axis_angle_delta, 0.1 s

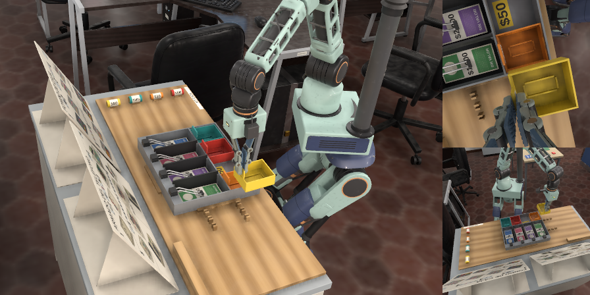R 314 397 160, -4 -1 -100, -92 -40 4, 4. Base. Camera 454 1570 1103, -6 -80 -60, -100 2 7

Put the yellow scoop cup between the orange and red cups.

position: 2.5 -4.9 0.2; rotation: -0.92 0.39 -0.01 0.6; gripper: 0.0
